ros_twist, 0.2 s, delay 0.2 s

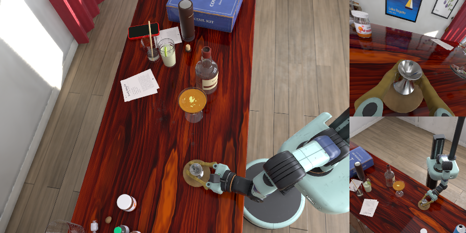R 387 -213 33, 50 -82 -27, -86 -52 0, 14. Camera 476 -14 923, -16 -40 -90, -81 58 -11

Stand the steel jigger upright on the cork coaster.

twist: {linear: {x: 0.000, y: 0.000, z: 0.000}, angular: {x: 0.02, y: 0.00, z: 0.00}}
gripper: {position: 0.067}
